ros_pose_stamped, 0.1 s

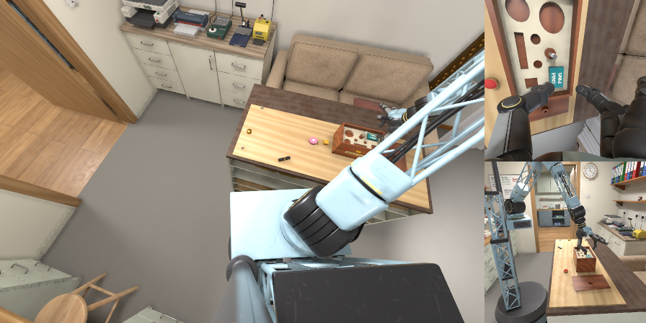R 513 -535 177, 32 -11 -94, 89 -32 34, 39, tips 0 -32 176, 30 125 157, 0 30 178, -30 123 159. Camera 1 200 952, 43 -2 -90, -5 -100 0
pose: {position: {x: 0.5132, y: -0.5353, z: 0.1772}, orientation: {x: 0.807, y: 0.566, z: 0.099, w: 0.140}}
gripper: {position: 0.0394}
thumb: {thumb_x: 0.0000, thumb_y: -0.0324, thumb_z: 0.1758}
index: {index_x: 0.0303, index_y: 0.1248, index_z: 0.1566}
middle: {middle_x: 0.0000, middle_y: 0.0303, middle_z: 0.1781}
ring: {ring_x: -0.0303, ring_y: 0.1227, ring_z: 0.1589}

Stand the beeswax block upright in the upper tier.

pose: {position: {x: 0.5134, y: -0.5325, z: 0.1870}, orientation: {x: 0.807, y: 0.566, z: 0.099, w: 0.140}}
gripper: {position: 0.0396}
thumb: {thumb_x: 0.0000, thumb_y: -0.0325, thumb_z: 0.1757}
index: {index_x: 0.0303, index_y: 0.1249, index_z: 0.1565}
middle: {middle_x: 0.0000, middle_y: 0.0304, middle_z: 0.1781}
ring: {ring_x: -0.0303, ring_y: 0.1253, ring_z: 0.1570}
